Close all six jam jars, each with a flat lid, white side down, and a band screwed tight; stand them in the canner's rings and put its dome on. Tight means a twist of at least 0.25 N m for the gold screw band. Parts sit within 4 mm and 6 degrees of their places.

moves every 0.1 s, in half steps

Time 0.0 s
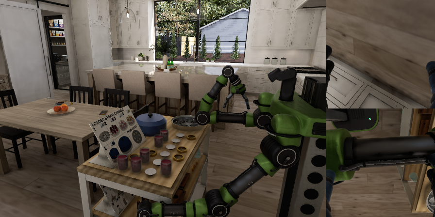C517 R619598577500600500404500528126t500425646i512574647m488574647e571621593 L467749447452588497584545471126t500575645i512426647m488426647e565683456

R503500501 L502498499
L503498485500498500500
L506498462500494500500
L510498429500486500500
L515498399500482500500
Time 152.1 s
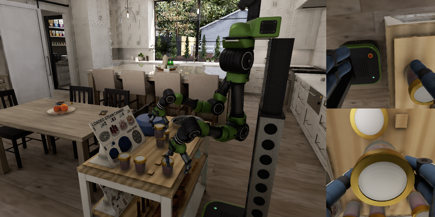C517 R494635573502600499596498471057t500463645i512537647m488537647e589604593 L517646474502600499416502554084t500551646i512450646m488451646e600613513

R577496616502514499500
R579498615501516497500
R576498614501516497500
R576498614502518499500
R576498614502520499500
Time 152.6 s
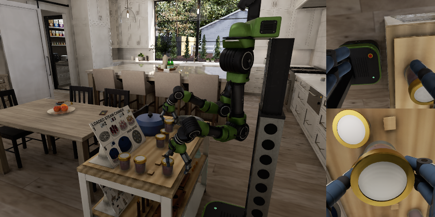C517 R512635600502600499591498459057t500463645i512537647m488537647e605611603 L518646474502600499416502554084t500551646i512450646m488451646e600613513

R578498613500522500500
R577498611500524500500
R575498612502526499500
R575498612502526499500
R575498612502528499500
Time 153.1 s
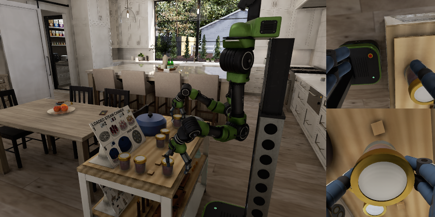C517 R529635625501600498582498442057t500463645i512537647m488537647e620613607 L518646474502600499416502554084t500551646i512450646m488451646e600613513

R575498612502528499500
R575496612502530499500
R577496611502532499500
R577498611502534499500
R575498612502534499500
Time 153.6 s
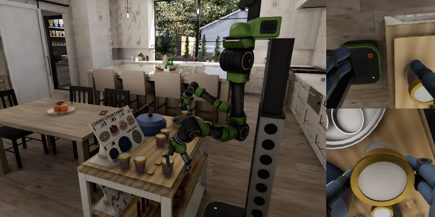C517 R546635650501600498566498425057t500463645i512537647m488537647e629614607 L518646474502600499416502554084t500551646i512450646m488451646e600613513

R575498612502534499500
R575498612502534499500
R575498612502534499500
R575500612502534499500
R576504614502534499500
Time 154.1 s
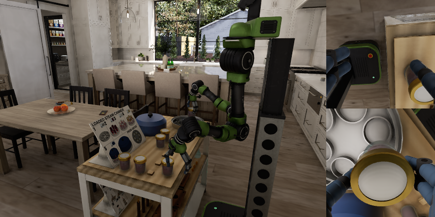C517 R561636672501600498547498411057t500463645i512537647m488537647e629614607 L518646474502600499416502554084t500551646i512450646m488451646e600613513

R575512612502534499500
R574520610502532499500
R564530595502528499500 L502500499
R548540571502520499500
R531536544502512499500
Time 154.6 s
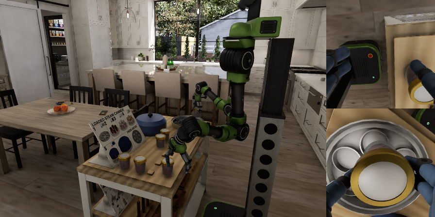C517 R576642695500600498525498403057t500463645i512537647m488537647e626614611 L518646475502600499416502554084t500551646i512450646m488451646e600613513

R515522522
hold
hold
hold
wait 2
R499496496
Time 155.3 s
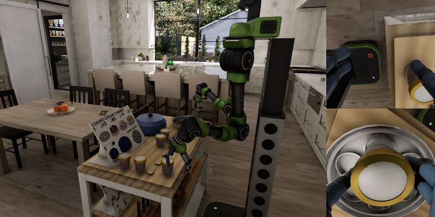C517 R577645697501600498523498403057t500463645i512537647m488537647e626614612 L518646475502600499416502554084t500551646i512450646m488451646e600613513

hold
hold
R501496497
R501496497
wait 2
R503518501497500499500
R503542503495500498500
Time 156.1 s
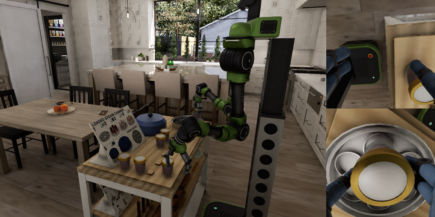C517 R577645696501600498523498403057t500463645i512537647m488537647e626614611 L518646474502600499416502554084t500551646i512450646m488451646e600613513

R504566505
R503576503
R502564499
R501544497
R501520497
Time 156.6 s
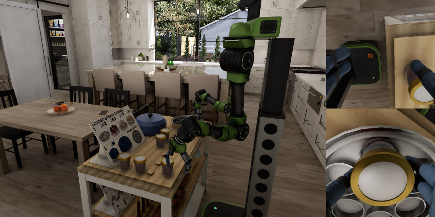C517 R577659697502600495523495403057t500463645i512537647m488537647e627614610 L518646475502600499416502554084t500551646i512450646m488451646e600613513

hold
hold
hold
R502496499500500500500
hold
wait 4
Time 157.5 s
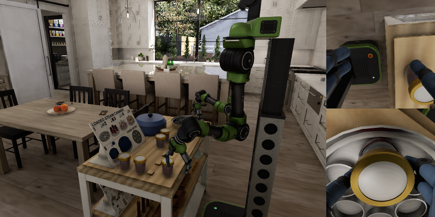C517 R577660697501600496523496403058t500462645i512538647m488538647e627614610 L518646474502600499416502554084t500551646i512450646m488451646e600613513

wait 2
Rt500528493i500476494m500476494
R502500499t500514498i500488498m500488498
R502502499t500499500i500500501m500500501
R502504499t500498500i500502500m500502500
Rt500497500i500503500m500503500
Rt500497500i500503500m500503500
Rt500491501i500508500m500508500
Rt500489501i500510500m500510500
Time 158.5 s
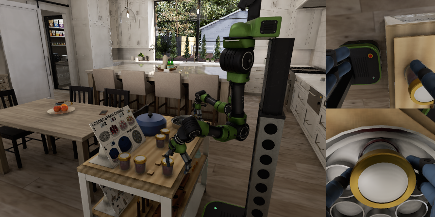C517 R577661697502600496523496403071t500455645i512544647m488544647e627614610 L518646475502600499416502554084t500551646i512450646m488451646e600613513

hold
Rt500496500
hold
R502486499 L495498504500502500500
R502466499 L483498511500506500500
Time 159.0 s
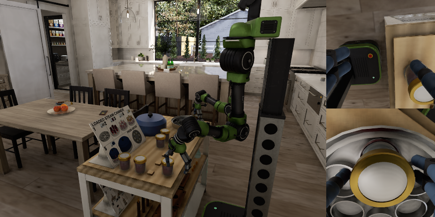C517 R577661697502600496523496403083t500449646i512550647m488550647e627614610 L517646475502600499416502554084t500551646i512450646m488451646e600613513

R492440486500498500500 L467498520500514500500
R476420467500492500500 L452500530500520500500
R452424435500486500500 L440500537500524500500
R432444407500482500500 L430498545503526501500
R418470386498482501500 L424498548503528501500
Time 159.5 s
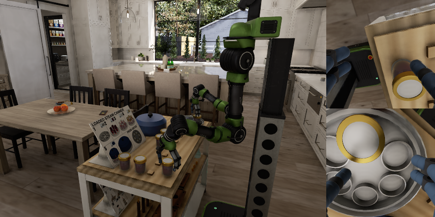C517 R568646685502600497531497405083t500449646i512550647m488550647e627614609 L505646483502600498426503567084t500551646i512450646m488451646e593614507

R412484378498482501500 L421498551503528501500
R411492376498484501500 L421498551500526500500
R411496376498484501500 L421496551501524502500
R411500376498484501500 L421496551501522502500
R410500377499484503500 L421496551501522502500
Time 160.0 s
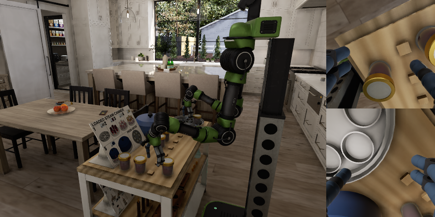C517 R548645658503600497543496410083t500449646i512550647m488550647e628614607 L487646494502600498440503580084t500551646i512450646m488451646e578613502

R410500377499486503500 L421496551501522502500
R410500377499486503500 L423496550501520502500
R410500377498488501500 L423496550503518501500
R408500378500488500500 L423496550502518499500
R408500378 L421496551500518500500
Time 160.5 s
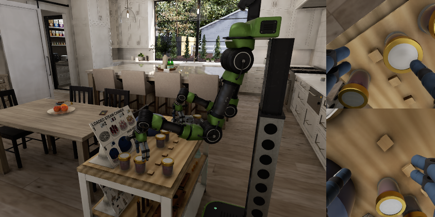C517 R527645631503600498552497415083t500449646i512550647m488550647e619613608 L469645506502600498453503588084t500551646i512450646m488451646e561610501

R410500377499492503500 L421496551501518502500
R410498377 L422496553501516502500
R411498376 L424496552501516502500
R412498378 L429496548501514502500
R414498382 L435496543501512502500
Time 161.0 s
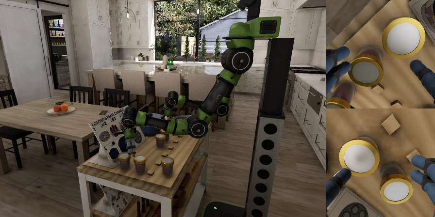C517 R506645604502600498554497416083t500449646i512550647m488550647e600609603 L451645517501600498464503593084t500551646i512450646m488451646e544603503

R425498394 L448496536501510502500
R440496416501498502500 L462496528
R464496448 L477496518501504502500
R483496474
R497498493 L500496504
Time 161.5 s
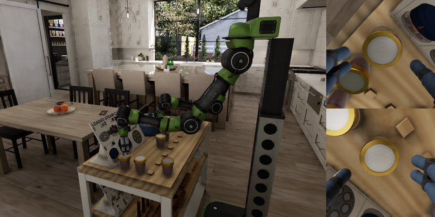C517 R495645590502600499555498416083t500449646i512550647m488550647e587603596 L444645521501600498468502595084t500551646i512450646m488451646e536598505

R503498501498500501500
hold
R503500501
R503522501 L501520502
R506554504 L501552502
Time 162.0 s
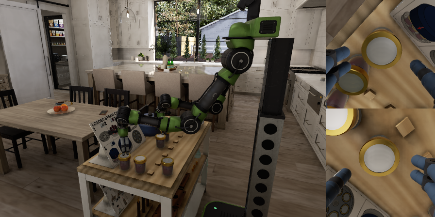C517 R495646590501600498555498416083t500449646i512550647m488550647e587603596 L444646522501600498468502595084t500551646i512450646m488451646e536598505

R507578506 L501578502
R504586505 L501586502
R503568503 L503566501
R503538501 L503536501
hold
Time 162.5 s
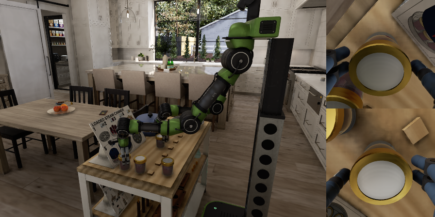C517 R496661590502600498555497416083t500449646i512550647m488550647e589604596 L444661522501600498468502595084t500551646i512450646m488451646e536598505

hold
hold
hold
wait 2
R503498503
hold
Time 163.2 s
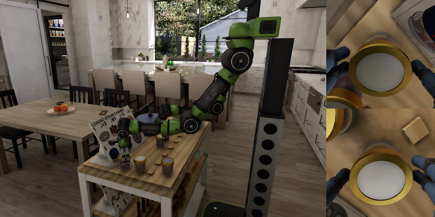C517 R496661590501600498555498416083t500449646i512550647m488550647e589604596 L444661522501600498468502595084t500551646i512450646m488451646e536598505

hold
hold
Rt500505500i500496500m500496500 Lt500495500i500505500m500506500
Rt500512500i500489500m500489500 Lt500488500i500512500m500513500
Rt500512500i500489500m500489500 Li500512500
Rt500512500i500488500m500489500 Lt500488500i500512500m500512500
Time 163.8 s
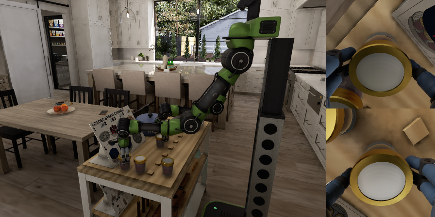C517 R496661590502600498555498416067t500458646i512542647m488542647e589604597 L444661522501600498468502595066t500542646i512459646m488460646e536598505

Rt500512500i500488500m500488500 Lt500492500i500512500m500512500
Rt500499500i500488500m500488500 Lt500494499i500503500m500504500
Rt500511498i500492499m500492499 Lt500483496i500511498m500512498
Rt500523494i500485497m500484497 Lt500472492i500519496m500520495
R501492502t500534490i500481495m500480495 Lt500470491i500522495m500523494
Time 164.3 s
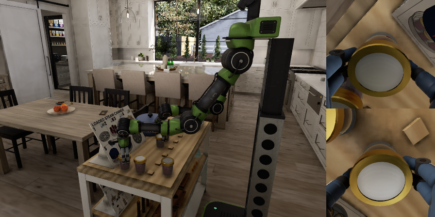C517 R496661590502600498555498416058t500461645i512537647m488537647e589604597 L444661522501600498468502595058t500538645i512463647m488463646e536598505

R503468501t500532491i500480495m500479495 L503492501t500470491i500524494m500526494
R503434503t500531491i500476494m500475494 L504486500i500525494
R509400511501504502500 L504480500t500471492
R517380526500510500500 L503472501
R532384547500516500500 L503468501
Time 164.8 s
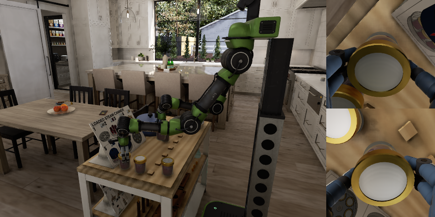C517 R497644593501600498552498415057t500463645i512537647m488538647e589604597 L444659522501600498468502595058t500537645i512463647m488463646e536599505

R543400569500522500500 L503462501
R556434592500528500500 L503460501
R564464606500532500500 L503458501
R570484614499534498500 L503458501
R571494618499536498500 L503456501
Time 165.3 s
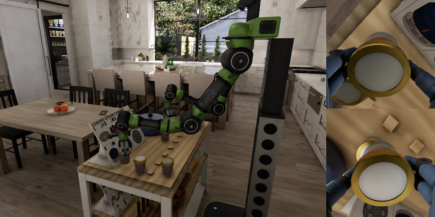C517 R510633614500600497532497405057t500463645i512537647m488538647e595607603 L444651522501600498468502595058t500537645i512463647m488463646e536599505

R571496618500538500500 L503456501
R571498618502538499500 L503456501
R572498615502540499500 L503458501
R572498615502542499500 L503458501
R570496616502542499500 L504458500
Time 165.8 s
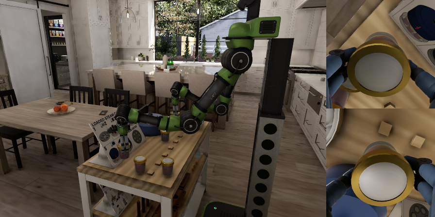C517 R525633639500600497502497400057t500463645i512537647m488538647e604610610 L444642522501600498468502595058t500537645i512463647m488463646e535598505

R570496616502542499500 L504458500
R570496616500542500500 L503462501
R572498615500544500500 L503466501
R572498615502544499500 L503472501
R568498611502542499500 L502476499
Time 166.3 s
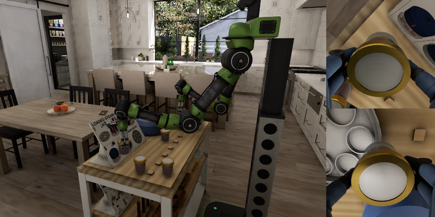C517 R540634665499600497469497405057t500463645i512537647m488538647e608611616 L444636522501600498468502595058t500537645i512463647m488463646e534597505

R558496595502534499500 L502478499
R544496573502526499500 L504482499
R528496543
hold
R506496504500502500500
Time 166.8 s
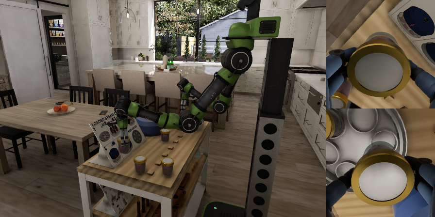C517 R547634677499600498456498410057t500463645i512537647m488538647e608610620 L444634522501600498468502595058t500537645i512463647m488463646e534597505

R502496499 L502496499
hold
hold
B500499500
B500498500
B500496500
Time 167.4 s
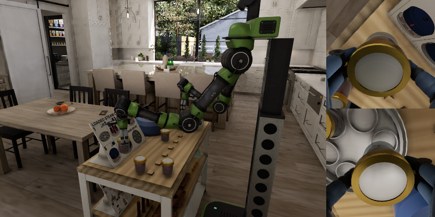C517 R547634677499600498455498411057t500463645i512537647m488538647e608610620 L444634522501600498468502595058t500537645i512463647m488463646e534597505

B500494500
B500493500
R503496503500500500500 B500492500
R503496501 B499491500
B499490500
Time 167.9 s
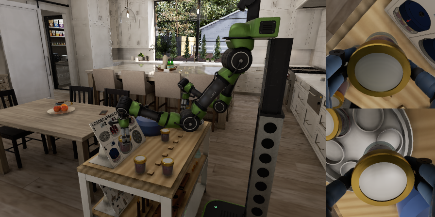C517 R549634681499600498455498411057t500463645i512537647m488538647e610610624 L445634525501600498468502595058t500537645i512463647m488463646e535597509

B500490500
B500490500
B500490500
B500490500
B500491500
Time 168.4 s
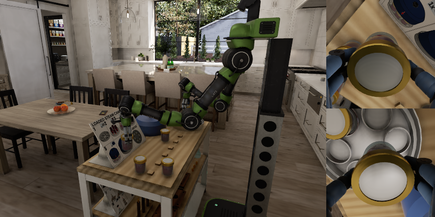C517 R551634686499600498455498411057t500463645i512537647m488538647e612610629 L447634530501600498468502595058t500537645i512463647m488463646e538597514

B500492500
R504496499 B500494500
B500495500
B499496500
hold
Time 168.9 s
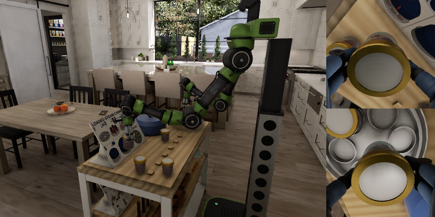C517 R553634689499600498455498411057t500463645i512537647m488538647e613610632 L449634534501600498468502595058t500537645i512463647m488463646e539597517

hold
B501499500
Rt500529492m500474493 B500497500
B500495500
B500494500
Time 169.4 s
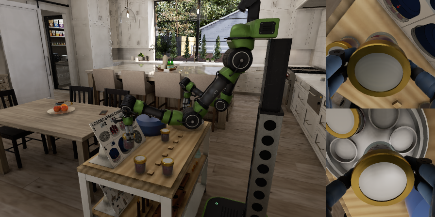C517 R553634690499600498455498411057t500463645i512537647m488538647e614610633 L449634535501600498468502595058t500537645i512463647m488463646e540597518

B500493500
B500491500
B500490500
B500490500
B499490500
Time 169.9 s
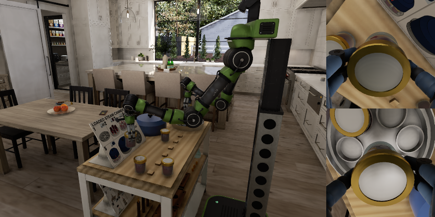C517 R555634695499600498455498411057t500463645i512537647m488538647e616610638 L451634539501600498468502595058t500537645i512463647m488463646e541597522

B499490500
B500491500
B500491500
B500491500
B500492500
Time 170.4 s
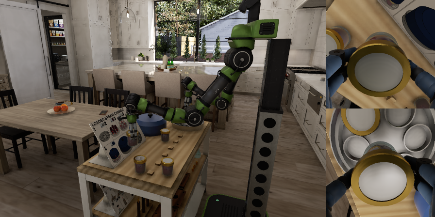C517 R557634699499600498455498411057t500463645i512537647m488538647e618610642 L454634544501600498468502595058t500537645i512463647m488463646e544597527

B500494500
B500495500
hold
B500499500
B500499500
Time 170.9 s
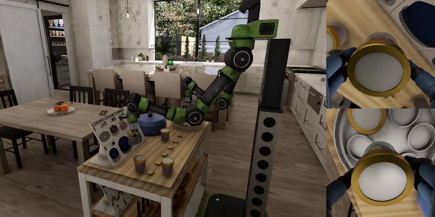C517 R558634702499600498455498411057t500463645i512537647m488538647e619610644 L455634546501600498468502595058t500537645i512463647m488463646e544597529

B500498500
B500497500
B499495500
B499493500
B500492500
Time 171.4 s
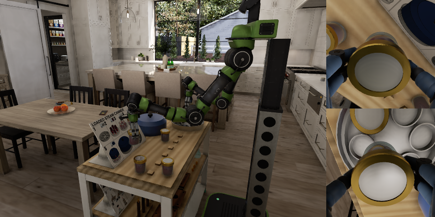C517 R559634703499600498455498411057t500463645i512537647m488538647e620610646 L455634548501600498468502595058t500537645i512463647m488463646e545597531

B500492500
B500491500
B500490500
B500490500
B500490500
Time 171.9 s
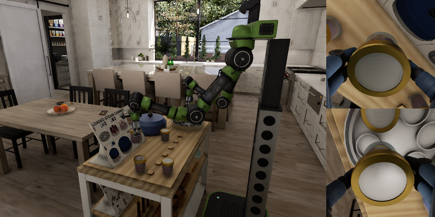C517 R561634708499600498455498411057t500463645i512537647m488538647e622610651 L457634553501600498468502595058t500537645i512463647m488463646e547597536

B500490500
Lt500472493m500526493 B499491500
B499492500
B500493500
B500494500
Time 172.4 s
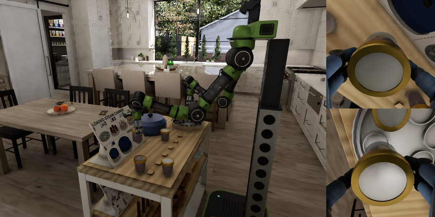C517 R563634712499600498455498411057t500463645i512537647m488538647e624610655 L460634557501600498468502595058t500537645i512463646m488463646e549597540

B500495500
hold
hold
hold
hold
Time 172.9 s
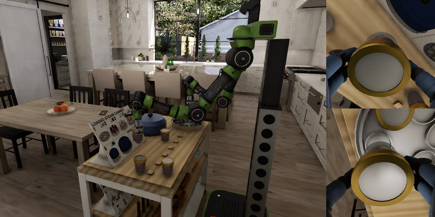C517 R563634714499600498455498411057t500463645i512537647m488538647e624610656 L460634559501600498468502595058t500537645i512463646m488463646e550597541

hold
hold
hold
hold
hold
